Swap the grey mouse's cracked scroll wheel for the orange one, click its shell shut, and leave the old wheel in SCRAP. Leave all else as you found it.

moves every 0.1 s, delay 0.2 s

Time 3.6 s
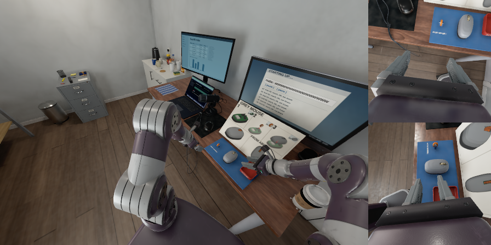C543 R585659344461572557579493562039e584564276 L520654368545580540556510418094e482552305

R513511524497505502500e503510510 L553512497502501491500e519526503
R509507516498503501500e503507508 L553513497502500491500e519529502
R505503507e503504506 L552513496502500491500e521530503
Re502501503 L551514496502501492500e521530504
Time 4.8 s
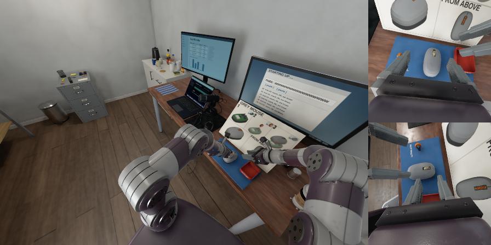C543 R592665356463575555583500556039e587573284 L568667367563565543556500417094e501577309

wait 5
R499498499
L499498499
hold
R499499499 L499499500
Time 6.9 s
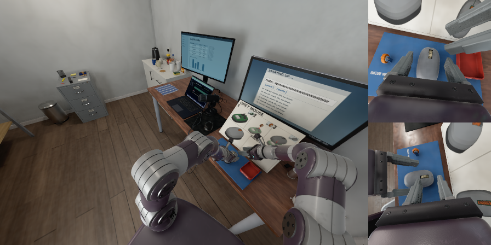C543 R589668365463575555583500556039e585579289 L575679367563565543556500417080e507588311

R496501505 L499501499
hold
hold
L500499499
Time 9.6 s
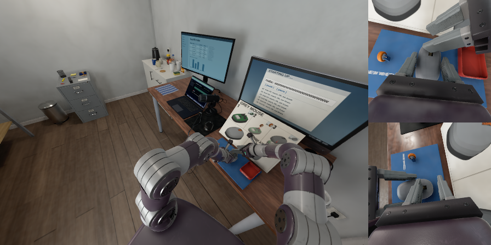C543 R585675374463574556584501555039e584587295 L575682367563565543556500417061e508590312

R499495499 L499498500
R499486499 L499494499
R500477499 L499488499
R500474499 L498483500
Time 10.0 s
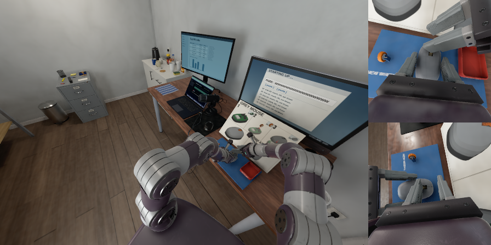C543 R585674373463574556584501555039e583587295 L575681367563565543556500417061e508589312

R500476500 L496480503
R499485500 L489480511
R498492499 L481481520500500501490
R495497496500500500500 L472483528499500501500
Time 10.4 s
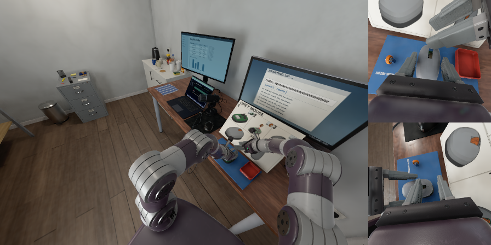C543 R585664374464574556584500554039e582580292 L573673369563564543556500417055e505583312

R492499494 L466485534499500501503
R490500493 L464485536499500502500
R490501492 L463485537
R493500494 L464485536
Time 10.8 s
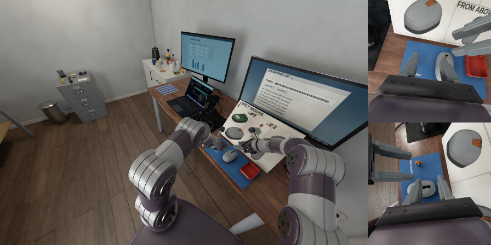C543 R582664372464574556584500554039e581577291 L559666383562566542556500417055e499575320

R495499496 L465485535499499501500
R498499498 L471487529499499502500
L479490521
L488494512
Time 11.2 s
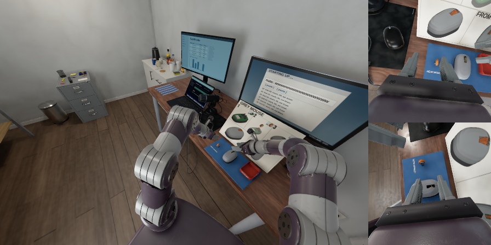C543 R580664370464574556584500554039e580576290 L545661396561568541556499417055e494571327

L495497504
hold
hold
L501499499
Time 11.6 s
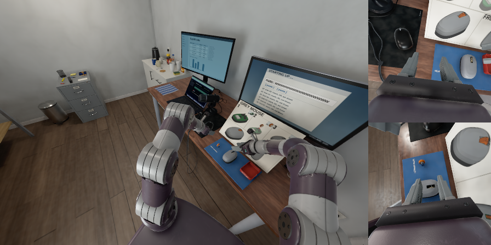C543 R580664370463574556584500554039e580576290 L541659401561568541556500417055e491570331

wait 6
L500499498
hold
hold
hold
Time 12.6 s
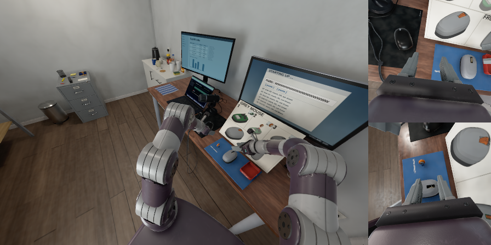C543 R580664370463574556584500554039e580576290 L541659401560568541556500417055e491570330

R502498500 L505501493500500500525
R504496502 L511503485500500499500
R507494504 L520506475500501497500
R510493505 L528508466500501496500
R510494505 L532510461499501496500
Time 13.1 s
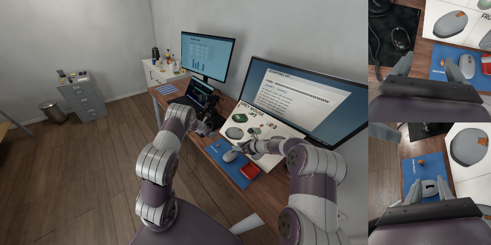C543 R581663371463574556584500554039e581576290 L545660397561568541556499417080e493571327

R508494504 L534511459499501495500
L534511458499501495500
L532510459500501495500
L528509464500501496500
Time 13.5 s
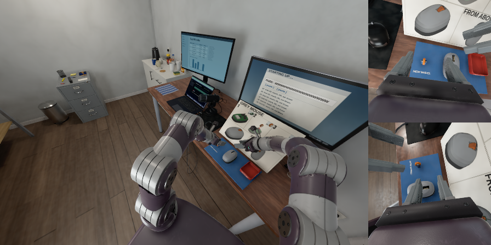C543 R585661373463574556584500554039e582578291 L557665383566564540555495417080e498574321

L523508471499500497500
L515505481499500498500
L506501491
L502499497500501499500
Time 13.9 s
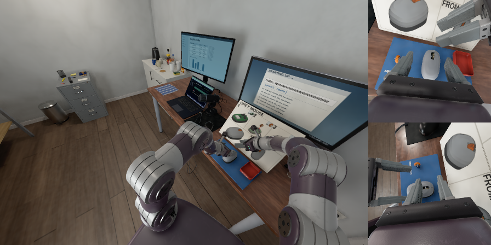C543 R585661373463574556584500554039e582578291 L570669368569561539555492417080e503578313

hold
hold
hold
hold
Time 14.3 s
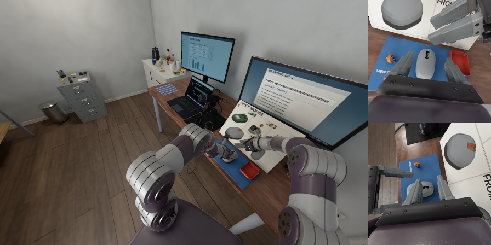C543 R585661373464574556584500554039e582578291 L572670366570560539554491416080e504579312

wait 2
L502503500
L504508501
L505514502500499500500
L505517503
L503519502
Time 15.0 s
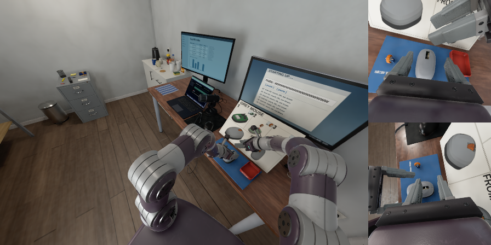C543 R585661373464574556584500554039e582578291 L573671366570560539554491416080e505581313

L501517500
L500512499501500499500
L499506499
L499502499
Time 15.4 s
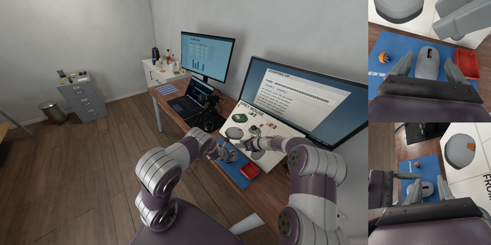C543 R585661373464574556584500554039e582578291 L574680367570560539554491417080e508587316

hold
hold
hold
hold
hold
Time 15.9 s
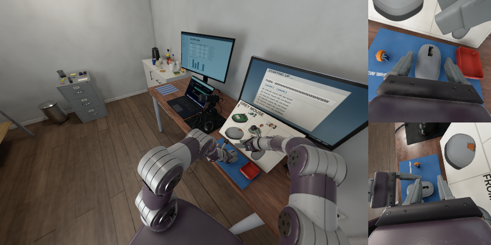C543 R585661373464574556584500554039e582578291 L574681367570559539554491417080e508589316

hold
L499499499500500500475
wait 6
L500499499500500500493
L500499499500500500504
hold
L500496500
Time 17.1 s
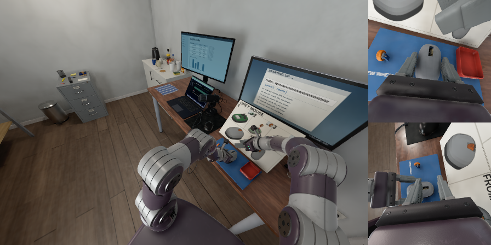C543 R585661373464574556584500554039e582578291 L574681367570559539554491417061e508589316

L499492500
L498486500
L497481501
L491479508500500501500
L483480518500500502500
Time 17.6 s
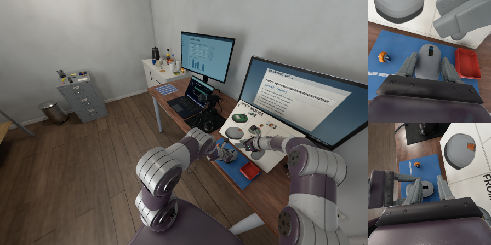C543 R585661373463574556584500554039e582578291 L574678368570559539554491417061e507587315

R499500499 L475482526500500504500
R497501498 L468483533501499504500
R493503495 L465483536501499504500
R490504493 L464483537501500505500
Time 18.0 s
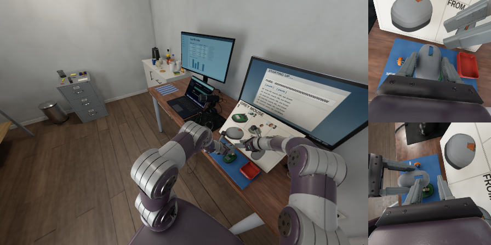C543 R585661373463574556584500554039e582578291 L565669376568562540555493417061e501578319

R489505492 L464484537500500505500
R492504493 L465485535500499505500
R495503495 L470486530501499504500
R497500497 L478489522501499503500
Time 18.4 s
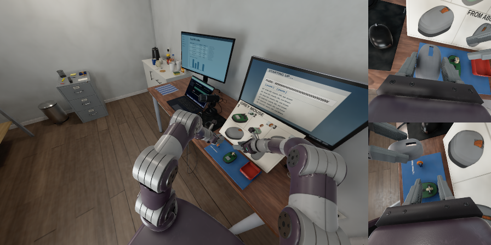C543 R581663371464574556584500554039e580576291 L550663392564566540555497417061e494572328

L487493513
hold
hold
hold
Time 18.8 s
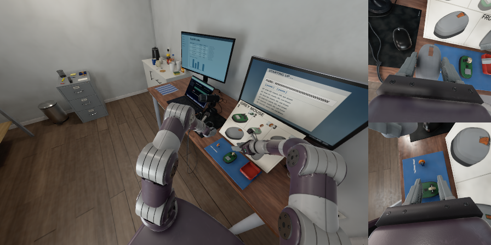C543 R580664370464574556584500554039e580576290 L541659400561568541556499417061e491570330

L500499499
hold
hold
hold
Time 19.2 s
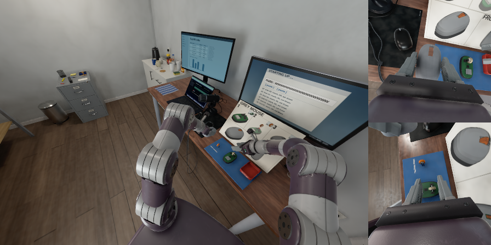C543 R580664370463574556584500554039e580576290 L541659401561568541556500417061e491570330

R500505499
R500511499
R500519499
R500525498
R500525498
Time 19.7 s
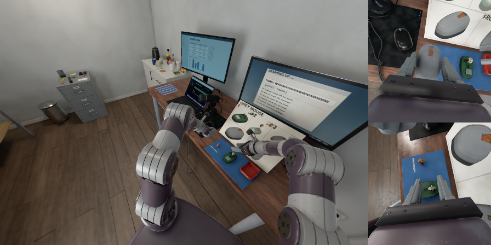C543 R580667370463574556584500555039e580579292 L541659401561568541556500417061e491570330

R500522498
R500516498
R500511499
R500505499
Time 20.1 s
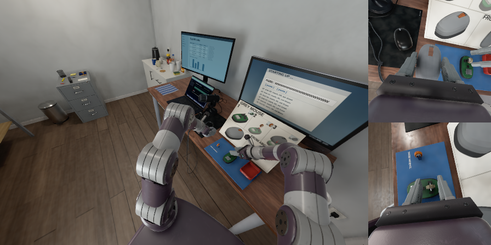C543 R580678370463574556584500555039e582586295 L541659401561568541556500417061e491570330

hold
hold
hold
hold
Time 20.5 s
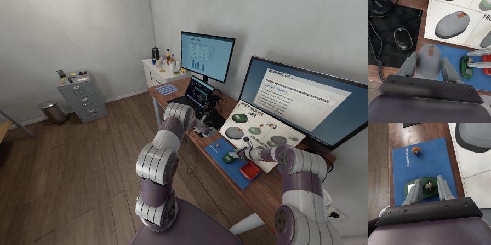C543 R580680370463574556584500555039e582587295 L541659401561568541556500417061e491570330

hold
hold
R500499499500500500478
hold
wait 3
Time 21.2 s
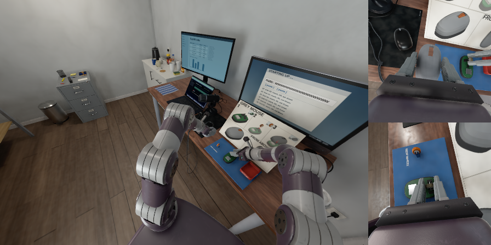C543 R580680370463574556584500554024e582587295 L541659401561568541556500417061e491570330

hold
R500498498
R500496498
R500492499
R500487499
R502484495
R507483489
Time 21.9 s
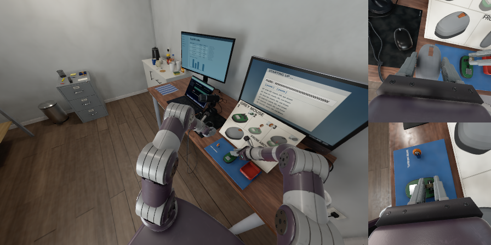C543 R580678370463574556584500554024e582586295 L541659401561568541556500417061e491570330

R514487480
R522493469499499499500
R527499462498499499500
R528503460
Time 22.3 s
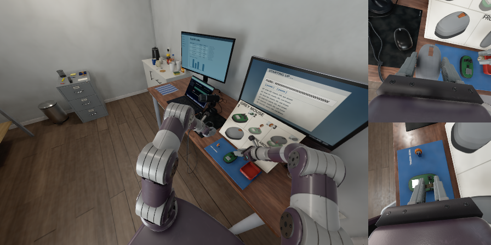C543 R586672362464575556584500555024e585578289 L541659401561568541556499417061e491570330

R525508464498499500500
R519512472
R511515482499499499500
R504519491
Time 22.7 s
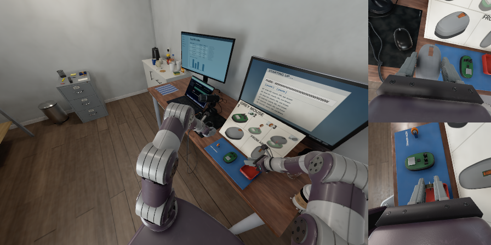C543 R596674349464576554583500555024e591576284 L541659401561568541556500417061e491570331

R501518497
R499514499
R499508499
R499503499
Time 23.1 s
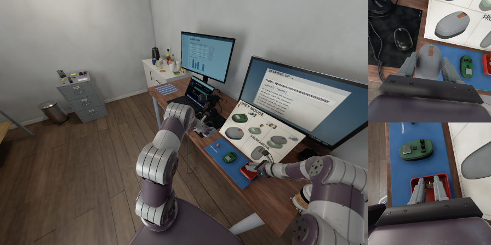C543 R598683346464576553583500556024e595582284 L541659401561568541556500417061e491570330

R500500499
hold
hold
R500499499500500500516
hold
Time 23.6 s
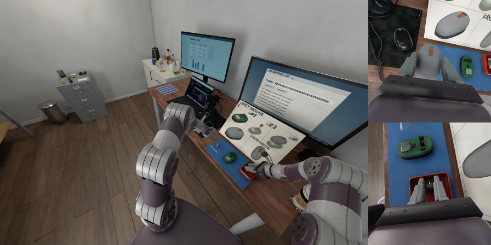C543 R598684346464576553583500556024e595583284 L541659401561568541556500417061e491570331

hold
hold
hold
R499498499
